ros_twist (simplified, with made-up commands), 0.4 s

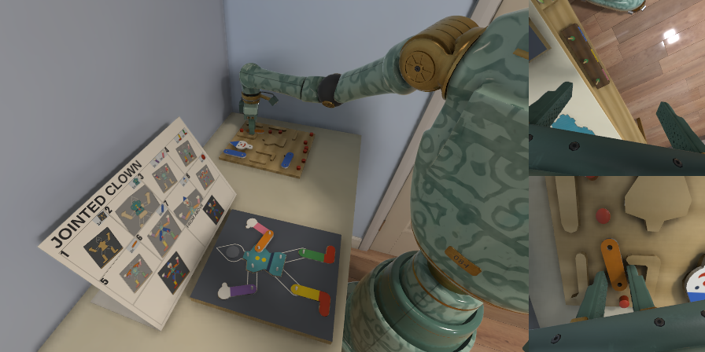R 166 -754 26, 0 0 -100, 58 81 0, 27. L 412 119 178, 0 0 -100, 0 100 0, 110. Base. Camera 596 7 603, -39 -61 -69, -85 53 1

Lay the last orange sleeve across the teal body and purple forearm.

right_twist: {linear: {x: 0.001, y: 0.000, z: -0.004}, angular: {x: 0.00, y: 0.00, z: 0.00}}
right_gripper: {position: 0.024}
left_twist: {linear: {x: 0.000, y: 0.000, z: 0.000}, angular: {x: 0.00, y: 0.00, z: 0.00}}
left_gripper: {position: 0.110}
cmd_vel: {linear: {x: 0.000, y: 0.000}, angular: {z: 0.000}}
